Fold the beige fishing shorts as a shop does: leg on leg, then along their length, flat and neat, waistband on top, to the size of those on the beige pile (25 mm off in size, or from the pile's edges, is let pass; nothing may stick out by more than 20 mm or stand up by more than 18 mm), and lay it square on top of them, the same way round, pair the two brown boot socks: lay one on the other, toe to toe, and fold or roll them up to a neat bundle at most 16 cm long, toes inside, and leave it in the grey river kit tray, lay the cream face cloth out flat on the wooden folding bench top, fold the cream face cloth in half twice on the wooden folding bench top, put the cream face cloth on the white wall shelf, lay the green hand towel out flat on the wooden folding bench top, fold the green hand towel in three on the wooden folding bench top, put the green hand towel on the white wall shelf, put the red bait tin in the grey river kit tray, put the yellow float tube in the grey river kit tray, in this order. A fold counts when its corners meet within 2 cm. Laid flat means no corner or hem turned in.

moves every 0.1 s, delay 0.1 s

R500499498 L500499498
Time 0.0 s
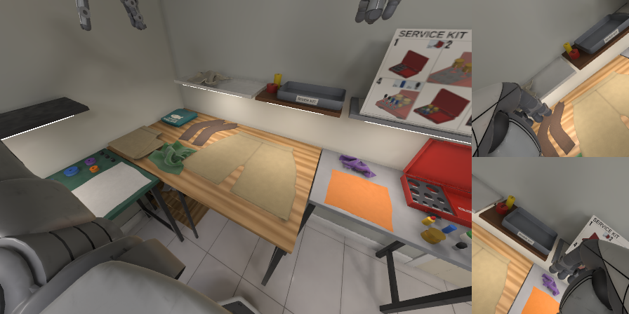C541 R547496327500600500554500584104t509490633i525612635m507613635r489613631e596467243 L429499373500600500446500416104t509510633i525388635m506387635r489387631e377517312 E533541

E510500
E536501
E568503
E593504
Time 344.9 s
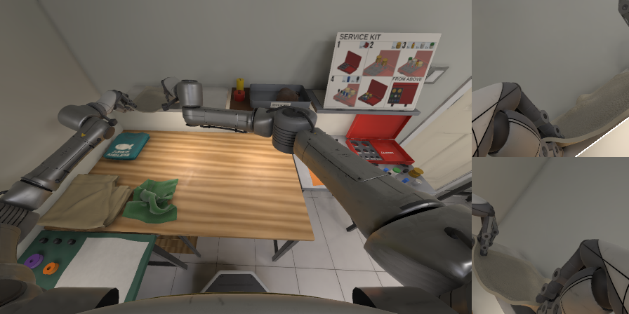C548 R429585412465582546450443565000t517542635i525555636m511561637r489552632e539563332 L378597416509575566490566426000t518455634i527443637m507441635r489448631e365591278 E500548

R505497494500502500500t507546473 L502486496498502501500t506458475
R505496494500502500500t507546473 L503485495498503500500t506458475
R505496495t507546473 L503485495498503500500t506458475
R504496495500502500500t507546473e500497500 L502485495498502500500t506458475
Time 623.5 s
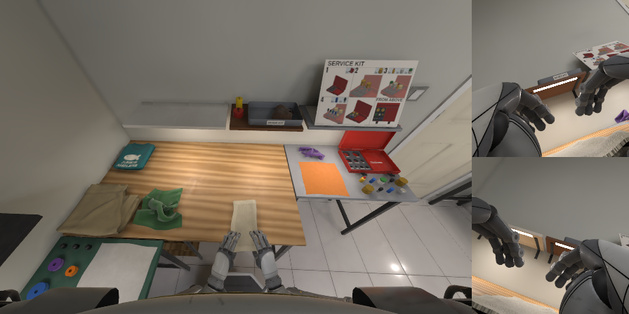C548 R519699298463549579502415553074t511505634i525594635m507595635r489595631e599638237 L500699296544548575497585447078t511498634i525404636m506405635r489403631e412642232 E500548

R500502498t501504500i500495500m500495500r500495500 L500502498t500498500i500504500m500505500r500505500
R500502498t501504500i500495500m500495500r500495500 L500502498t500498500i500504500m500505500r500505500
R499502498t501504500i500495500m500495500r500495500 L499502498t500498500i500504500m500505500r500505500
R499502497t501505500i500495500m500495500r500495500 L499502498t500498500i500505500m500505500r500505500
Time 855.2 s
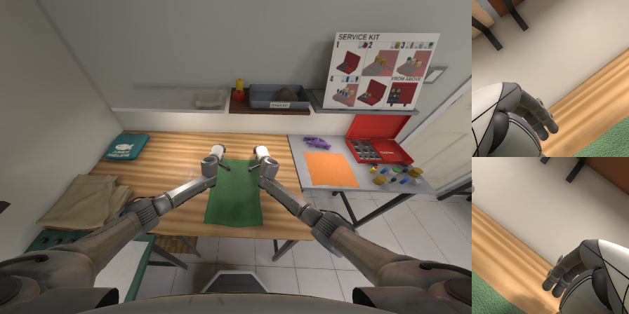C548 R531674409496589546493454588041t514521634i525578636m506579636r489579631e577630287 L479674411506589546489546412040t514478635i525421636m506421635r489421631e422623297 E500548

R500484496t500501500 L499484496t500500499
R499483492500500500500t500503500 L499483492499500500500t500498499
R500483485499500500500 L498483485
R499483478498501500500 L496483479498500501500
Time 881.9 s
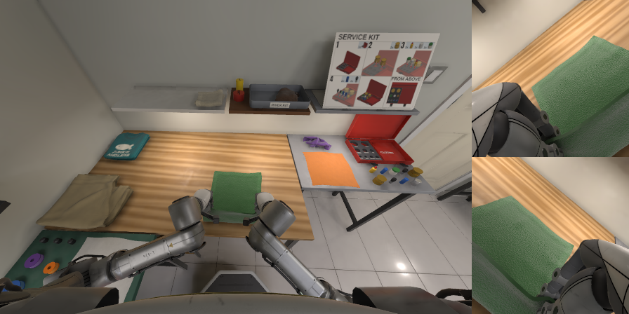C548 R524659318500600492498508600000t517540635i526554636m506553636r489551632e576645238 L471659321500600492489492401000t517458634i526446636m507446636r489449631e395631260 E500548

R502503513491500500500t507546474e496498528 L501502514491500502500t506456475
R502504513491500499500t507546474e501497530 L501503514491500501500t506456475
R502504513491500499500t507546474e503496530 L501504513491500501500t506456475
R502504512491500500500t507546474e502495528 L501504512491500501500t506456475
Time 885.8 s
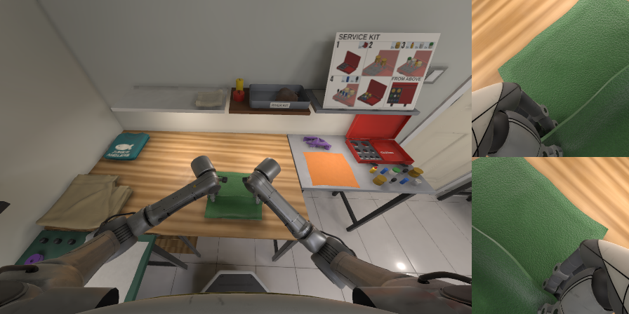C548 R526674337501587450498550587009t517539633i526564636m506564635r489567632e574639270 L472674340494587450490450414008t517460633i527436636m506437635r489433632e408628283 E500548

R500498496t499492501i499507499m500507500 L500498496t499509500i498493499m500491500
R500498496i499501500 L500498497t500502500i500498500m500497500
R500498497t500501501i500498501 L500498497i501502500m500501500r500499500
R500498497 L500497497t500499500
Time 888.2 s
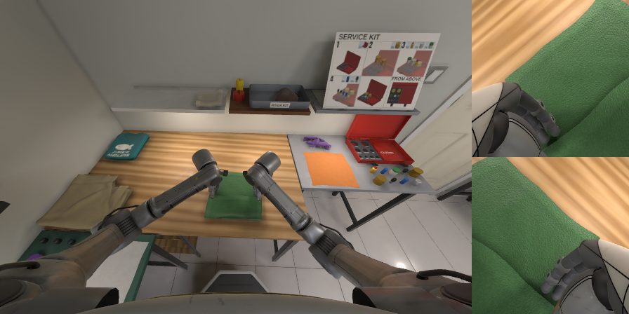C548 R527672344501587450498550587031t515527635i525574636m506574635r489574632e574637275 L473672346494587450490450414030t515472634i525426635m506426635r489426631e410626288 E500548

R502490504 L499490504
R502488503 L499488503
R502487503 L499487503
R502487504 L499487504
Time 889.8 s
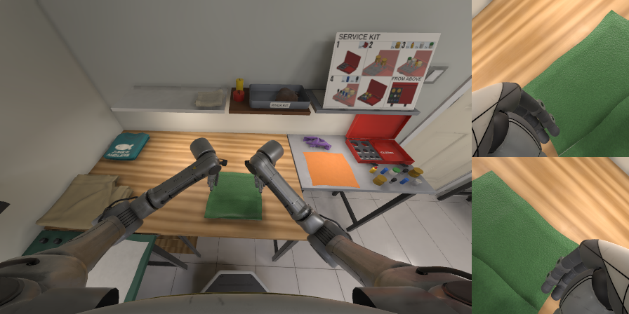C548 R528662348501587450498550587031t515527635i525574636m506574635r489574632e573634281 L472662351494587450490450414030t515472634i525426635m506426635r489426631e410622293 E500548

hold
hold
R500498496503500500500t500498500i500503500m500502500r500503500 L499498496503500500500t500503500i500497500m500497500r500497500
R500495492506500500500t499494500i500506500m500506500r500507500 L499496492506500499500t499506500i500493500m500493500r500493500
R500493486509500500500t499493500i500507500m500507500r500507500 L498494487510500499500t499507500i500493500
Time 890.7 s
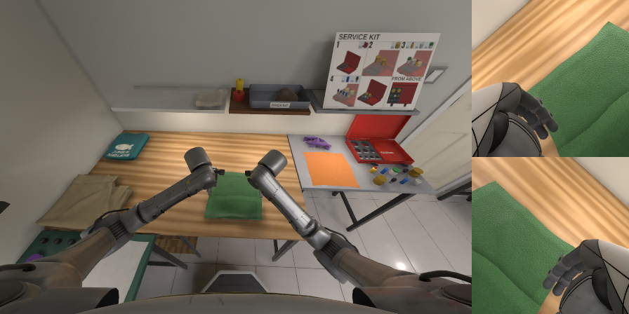C548 R528659342501594467498533594045t514521635i525581636m507581635r489581632e577638271 L472659345496594467489467406044t514480634i525419635m506419635r489419631e404625284 E500548

R500498482513499500500 L498497483513500499500e485505476
R500499482513500501500 L499498483514500498500e487506474
R499499481513500501500 L499499481514501498500
R498499481513499501500 L499500481513501498500
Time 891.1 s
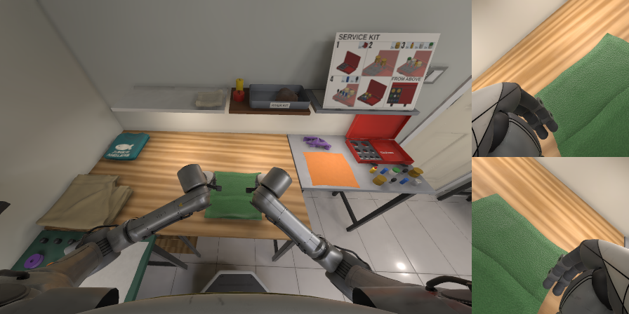C548 R527658336500599486496514599045t514520635i525581636m507581635r489582632e583640259 L471658339498599487488486402044t514480634i525419635m506419635r489419631e398628273 E500548

R499501481514499501500 L498501482513500498500
R499503482514500501500 L499503482513500498500
R498504482513500501500 L499504482514500498500
R498505482513500500500 L498505482514500499500
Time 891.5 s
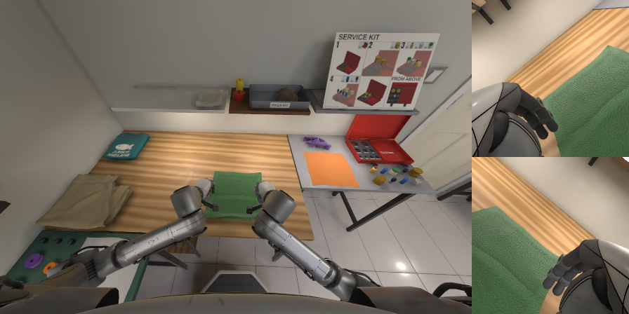C548 R527658330499600507496493600045t514520635i525581636m507581635r489582632e588642245 L471658333501600506487506401044t514480634i525419635m506419635r489419631e393631260 E500548

R498507482514499500500 L498507482514500498500
R497509482514499501500e511496464 L499509482513499498500e493501463
R497510481514500501500e509495465 L499510481513500498500
R497511482514500501500 L499510482514500499500
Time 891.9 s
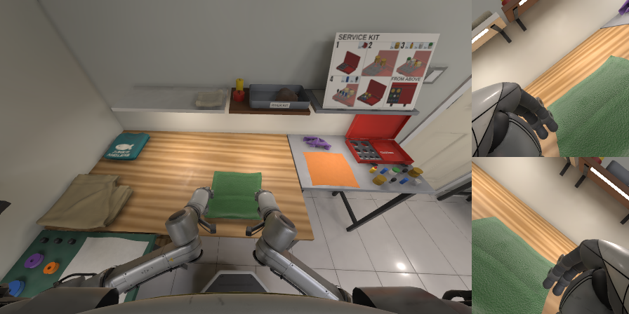C548 R525661323499596526495474596045t514520635i525581636m507582635r489582632e591641230 L470661326504597526488526404045t514480634i525419635m506419635r489419631e391632244 E500548

R496511483513499501500 L499511482514500498500
R497510485511499501500 L500511485511500498500
R498509489508499501500 L500509489508500499500
R499506494 L500505494
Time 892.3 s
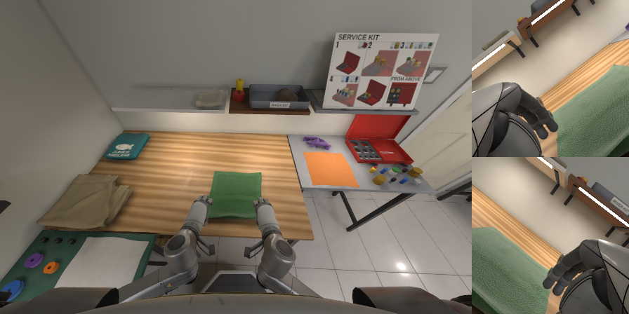C548 R524664317498590544495456590045t514520635i525581636m507582635r489582632e593639217 L470664320506590543489544411045t514480634i525419635m506419635r489419631e390632230 E500548

R500502498501500500500
hold
L500500500
hold
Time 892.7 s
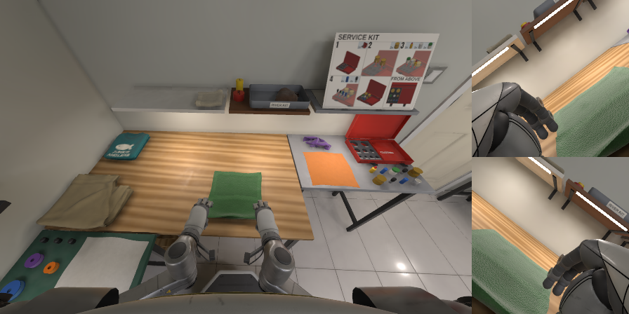C548 R523665316497588547495453588045t514520635i525581636m507582635r489582632e593638214 L470666319506588547489547412045t514480634i525419635m506419635r489419631e390632227 E500548

hold
R500501504 L502501504
R499503510499500500500 L503503509499500500500
R498504513498500500500 L503504511
R498503513 L503504511498500500500
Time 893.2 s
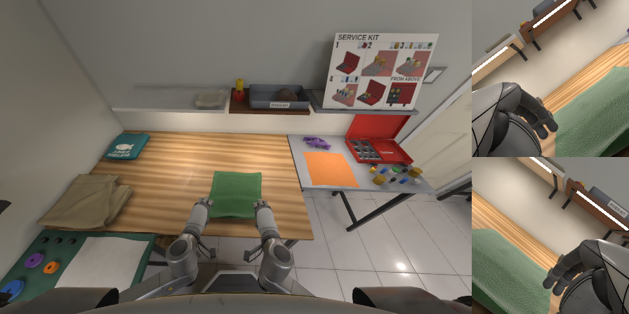C548 R523666318497589546495454588045t514520635i525581636m507582635r489582632e593639216 L470666321506589546489546412045t514480634i525419635m506419635r489419631e391632229 E500548

R499503512499500500500 L504503511e503502515
R499503510498500500500 L504503510499500500500e502502514
R499503507 L502504506e502501508
R500504503 L501505502499500500500e502501502
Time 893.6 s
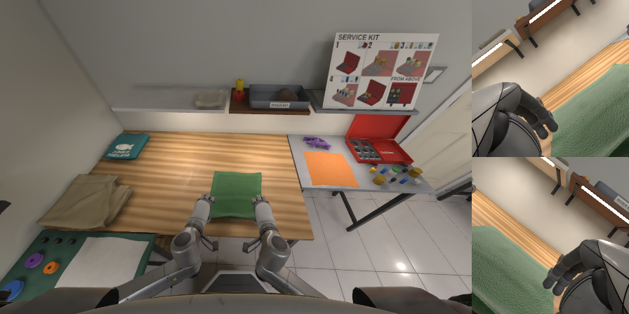C548 R522668323498590544495456590045t514520635i525581636m507582635r489582632e591640221 L472668326506590544489545411045t514480634i525419635m506419635r489419631e392634234 E500548

R501505500 L500504500
R501505500 L500504500
R500505500 L500504501
R500505501 L500504501
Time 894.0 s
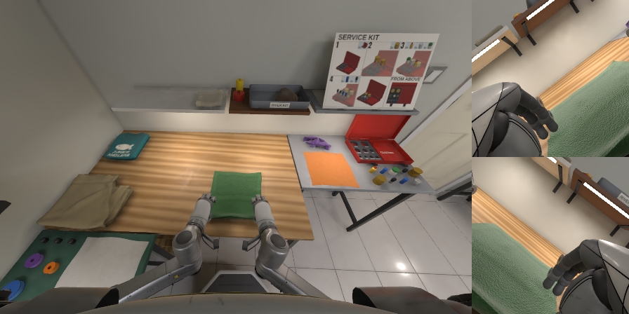C548 R523670325498590543495456590045t514520635i525581636m507582635r489582632e591640222 L472671327506590543489544411045t514480634i525419635m506419635r489419631e393634234 E500548

R500503502 L500503501
R500501502 L501501502
R501500502t500500499 L501499502
R501500502 L500499502
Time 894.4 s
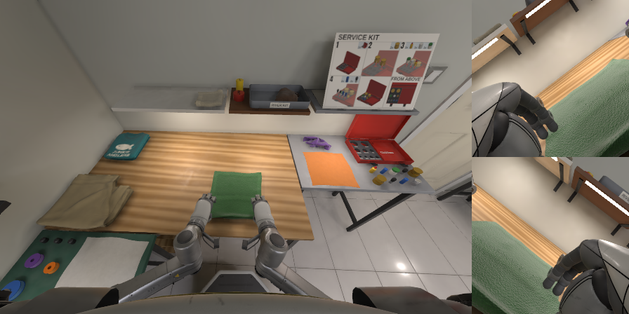C548 R522672326498590543495457590045t514521635i525581636m507582635r489582632e590641222 L472672328506590543489544411045t514480634i525419635m506419635r489419631e393634234 E500548

R501499503 L500499502
R500499503t500499500 L501500502
R500499502 L501500502
R501500502 L500499502
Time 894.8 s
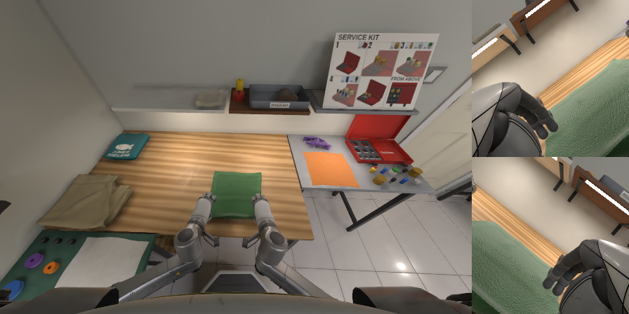C548 R523672327497590543495457590045t514521634i525581636m507582635r489582632e590641224 L472672329506590543489544411045t514480634i525419635m506419635r489419631e394634235 E500548

R501500502 L500499502
R501500502e502500505 L501499502
hold
hold
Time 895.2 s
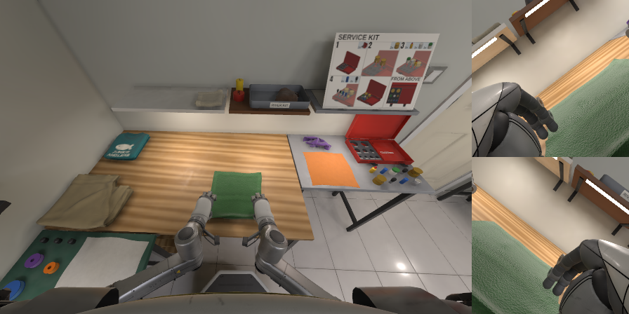C548 R523672328497590543495456590045t514520634i525581636m507582635r489582632e590641225 L472672330506590543489544411045t514480634i525419635m506419635r489419631e394635236 E500548

R500499499 L500500499
hold
hold
hold
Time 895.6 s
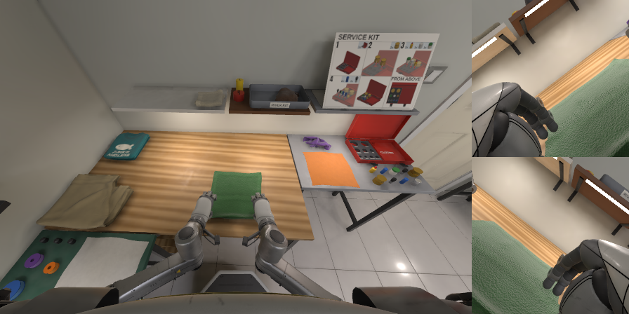C548 R523672328498590543495456590045t514520634i525581636m507582635r489582632e591641225 L472672330506590543489544411045t514480634i525419635m506419635r489419631e394635236 E500548

R500497498 L500496498
R500494497 L500494497
R500493496 L500493496
R500494495 L500494495
R500496493 L500495493
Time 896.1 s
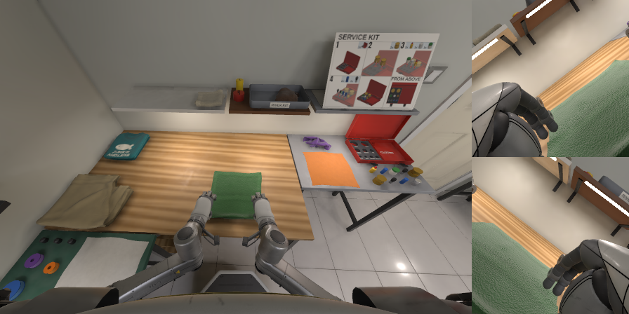C548 R523670327497590544495456590045t514520634i525581636m507582635r489582632e591641224 L472670329506590543489544411045t514480634i525419635m506419635r489419631e393634235 E500548

R500498492 L500497492
R499499491 L499499491
R499499491 L499500491
R499501495 L500501495e498499499
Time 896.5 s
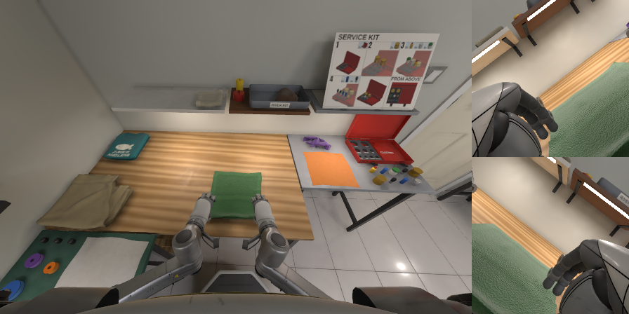C548 R523670325498590543495457590045t514520634i525581636m507582635r489582632e591640222 L472669327506590543489544411045t514480634i525419635m506419635r489419631e393634233 E500548

R500504499 L501503499e499499503
R501505501 L500505502
R501505501 L500505502
R500505501 L500505501
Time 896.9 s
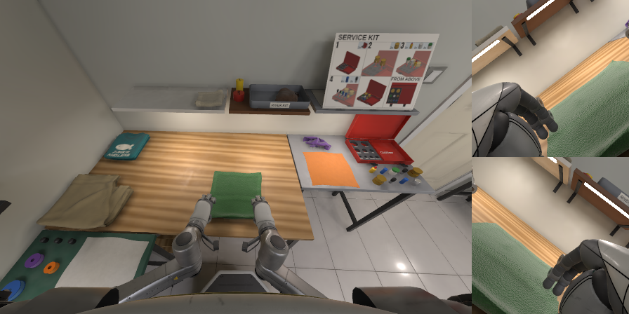C548 R522671324498590543495456590045t514520634i525581636m507582635r489582632e591640221 L472671326506590543489544411045t514480634i525419635m506419635r489419631e393634233 E500548

R500505501 L501505500
R501503501 L501503501
R501501502t500499501 L500500502
R501500503 L500499503
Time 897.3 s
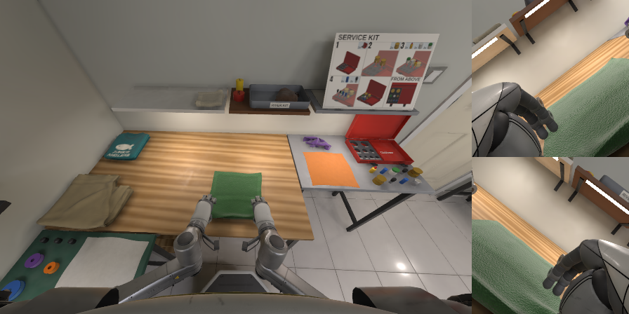C548 R522673325497590543495456590045t514521634i525581636m507582635r489582632e590640221 L472673327506590543489544411045t514480634i525419635m506419635r489419631e393634234 E500548

L500500502
R500499502e502500505 L501500502
R500499503 L501499502
R501500503t500500499 L501499502
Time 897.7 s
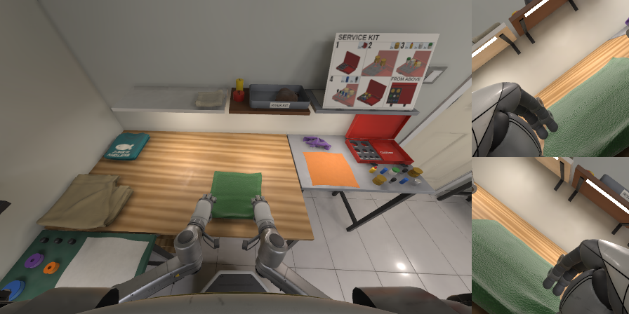C548 R523673326497590543495456590045t514520635i525581636m507582635r489582632e591641223 L472673328506590543489544411045t514480634i525419635m506419635r489419631e394634234 E500548

R501500502 L500500502
R501500502 L500500502
R500499502 L501499502
R500499501 L501499501
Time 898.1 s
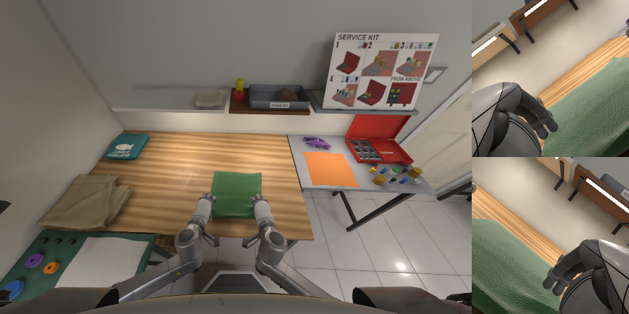C548 R523674327498590543495457590045t514520634i525581636m507582635r489582632e591641224 L472673329506590543489544411045t514480634i525419635m506419635r489419631e394635235 E500548

hold
hold
R500496499 L500496500
R500493499 L500494500
